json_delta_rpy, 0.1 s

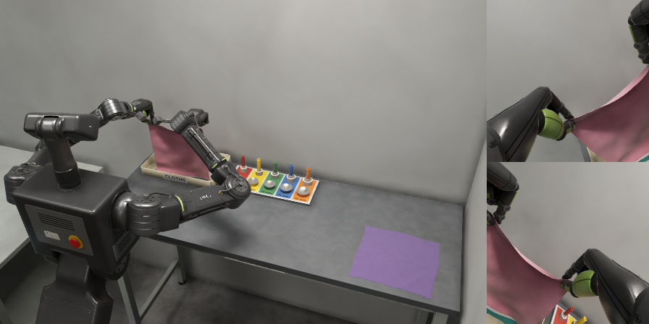R 589 -114 246, 41 6 -91, 90 13 42, 0, tips 16 41 125, 17 53 126, 7 45 63, -10 43 56, -22 42 51. L 600 88 247, 42 -6 -91, -90 12 -42, 0, tips 14 -36 124, 17 -47 124, 7 -45 63, -10 -43 56, -22 -42 51. Base. Camera -790 -872 1172, 76 32 -57, 35 -93 -5

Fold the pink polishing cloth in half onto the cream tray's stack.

{"right": {"position": {"x": 7.6, "y": 0.4, "z": -3.8}}, "left": {"position": {"x": 7.2, "y": 0.2, "z": -4.2}}}
